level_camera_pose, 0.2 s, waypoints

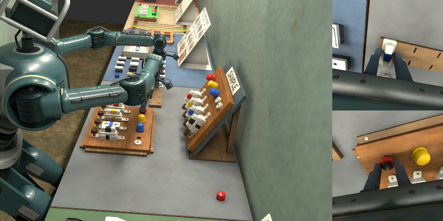R -37 741 1435, -16 99 1, -2 1 -100, 30. L 17 757 1744, 0 100 0, -2 0 -100, 31. Base. Camera 1595, 4 46 89, 100 -8 0
R491685609484599501498501400030 L504689686500600500498500400031 B500500500

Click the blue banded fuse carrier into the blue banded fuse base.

R490689609484599501498501400000 L504689686500600500498500400000
